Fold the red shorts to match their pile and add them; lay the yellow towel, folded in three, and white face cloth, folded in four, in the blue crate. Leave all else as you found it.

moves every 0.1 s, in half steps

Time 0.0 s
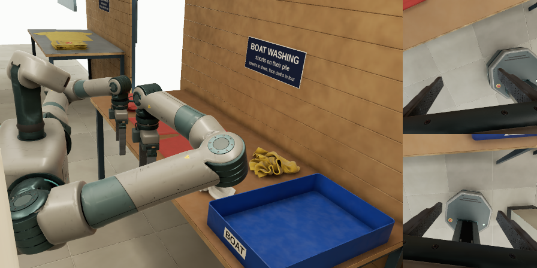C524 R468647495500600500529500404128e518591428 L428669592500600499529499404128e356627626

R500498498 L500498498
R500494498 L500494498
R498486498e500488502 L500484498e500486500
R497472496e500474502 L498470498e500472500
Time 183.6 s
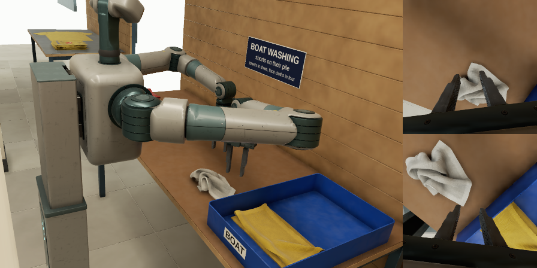C524 R545670553500600500592500461044e573588474 L534670604500600500590500456045e475587664

R475534496500466500500e500524510 L503534493500476500500e509526492
R473534497500466500500 L501534492500476500500
R473534497500468500500 L499536494500476500500
R475530496500470500500 L501530494500478498500
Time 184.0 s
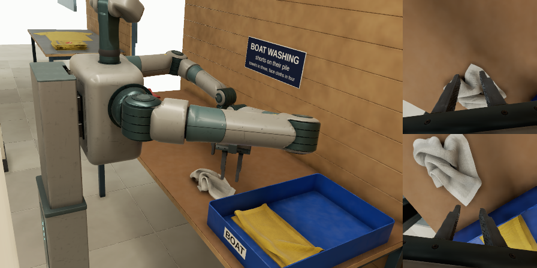C524 R541677552500600500598500481044e573592476 L534677603500600500596500471045e477591663

R479528496500472500500 L499528494500480498500
R481522495500478500500 L499522496500484500500
R487516498500482500500 L499516496500488500500
R491508497
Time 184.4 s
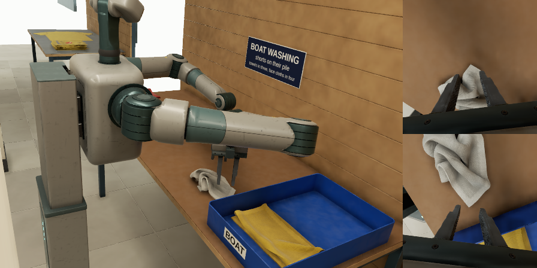C524 R538681552500600500600500496044e573595477 L535681602500600500598500481045e477595662

R496504499
hold
hold
hold
R498512500 L500512498
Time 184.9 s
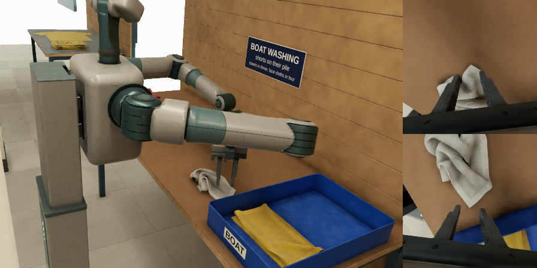C524 R538682551500600500600500498044e573595477 L535682602500600500598500482045e477595662

R498526500 L499526496500500500497
R498544502 L499546494
R498556502 L501556494
R500560502 L499560494
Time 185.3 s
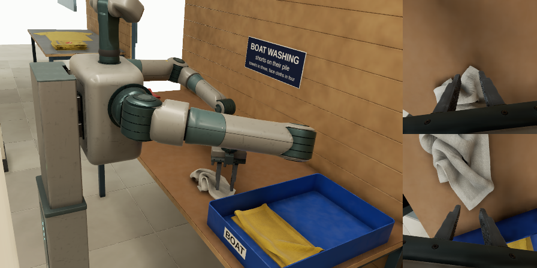C524 R538689552500600500600500498044e572600478 L535689601500600500598500482042e478600661

R500556500502500498497 L501554494502500500500e510532486
R500544500 L499544494e508524488
R498532500 L499532496e506518491
R498516500 L497518496
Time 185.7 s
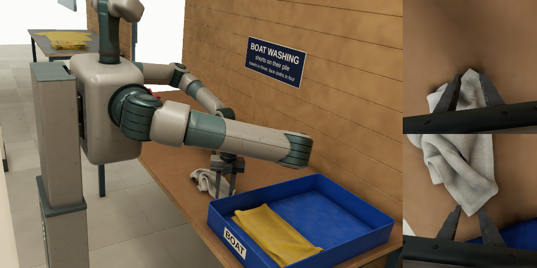C524 R538698552500600500600500498041e571605479 L535698600500600500598500482042e479604659

R498506500
hold
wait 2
L500498500
R498502500 L500500500
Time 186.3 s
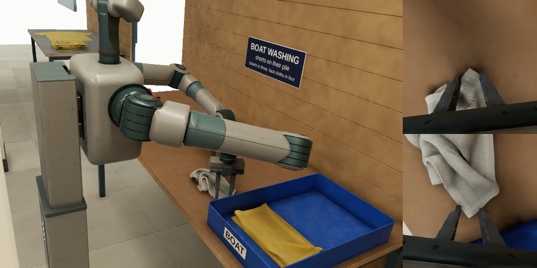C524 R538699552501600500600499498041e571606479 L535699600500600500598500482042e480605659

R498504500 L498504500
R498504500
R498504498 L498504500
R498504498 L498504500500498500497
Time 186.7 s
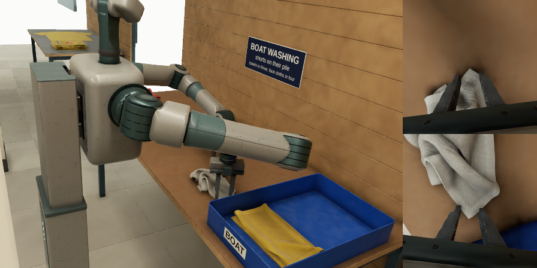C524 R538700552501600500600499498041e571607479 L535700600500600500598500482042e479606659

R498504498 L498504498
R500504500 L498504498
R498504500500500500493 L500504498500500500495
R498504500
